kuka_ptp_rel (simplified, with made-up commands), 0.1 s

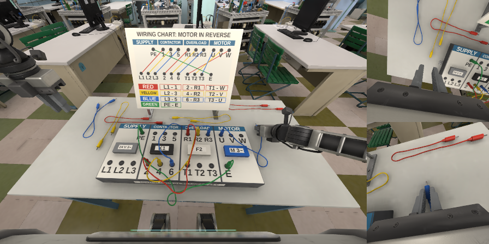R joints 55 74 -92 105 -164 32 -103, 480 -372 16, 70 0 -71, -1 -100 -1, 12. L joints 75 74 -63 100 -92 103 -155, 410 400 217, -1 -1 -100, 0 -100 1, 21. Torso joints 426. Base. Head 0 50. Camera 116 1 495, 64 0 -77, 0 -100 0

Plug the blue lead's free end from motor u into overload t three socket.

R: PTP_REL {A1 0.51, A2 0.47, A3 0.03, A4 0.82, A5 0.72, A6 0.47, A7 -0.61}
R: GRIP(6.6)
L: PTP_REL {A1 -0.03, A2 0.18, A3 0.03, A4 0.12, A5 0.07, A6 -0.07, A7 -0.04}
